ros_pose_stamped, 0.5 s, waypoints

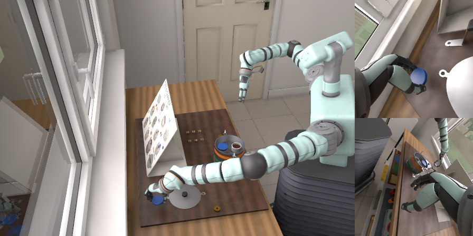R 429 -224 964, 1 0 -100, 8 100 0, 48, tips 13 9 105, 20 69 106, 5 69 105. L 671 452 859, 0 0 -100, -100 3 0, 42, tips 13 -10 104, 20 -65 106, 5 -64 106. Base. Camera 280 1259 1954, 26 -75 -61, -95 -30 -4
right_pose: {position: {x: 0.4289, y: -0.2239, z: 0.9636}, orientation: {x: 0.042, y: 0.999, z: 0.001, w: 0.002}}
right_gripper: {position: 0.0475}
right_thumb: {thumb_x: 0.0129, thumb_y: 0.0093, thumb_z: 0.1047}
right_index: {index_x: 0.0203, index_y: 0.0693, index_z: 0.1056}
right_middle: {middle_x: 0.0054, middle_y: 0.0694, middle_z: 0.1055}
left_pose: {position: {x: 0.6712, y: 0.4521, z: 0.8592}, orientation: {x: -0.698, y: 0.716, z: 0.000, w: 0.003}}
left_gripper: {position: 0.0423}
left_thumb: {thumb_x: 0.0128, thumb_y: -0.0098, thumb_z: 0.1044}
left_index: {index_x: 0.0198, index_y: -0.0651, index_z: 0.1056}
left_middle: {middle_x: 0.0053, middle_y: -0.0644, middle_z: 0.1056}
base: {forward: 0.0000, left: 0.0000, turn_left: 0.000}

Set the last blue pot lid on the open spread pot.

right_pose: {position: {x: 0.4286, y: -0.2241, z: 0.9635}, orientation: {x: 0.042, y: 0.999, z: 0.001, w: 0.003}}
right_gripper: {position: 0.0476}
right_thumb: {thumb_x: 0.0129, thumb_y: 0.0095, thumb_z: 0.1047}
right_middle: {middle_x: 0.0054, middle_y: 0.0698, middle_z: 0.1055}
left_pose: {position: {x: 0.6056, y: 0.3592, z: 0.8983}, orientation: {x: -0.605, y: 0.797, z: 0.000, w: -0.001}}
left_gripper: {position: 0.0273}
left_thumb: {thumb_x: 0.0137, thumb_y: -0.0183, thumb_z: 0.1035}
left_index: {index_x: 0.0200, index_y: -0.0612, index_z: 0.1055}
left_middle: {middle_x: 0.0053, middle_y: -0.0595, middle_z: 0.1046}
base: {forward: 0.0000, left: 0.0001, turn_left: 0.000}
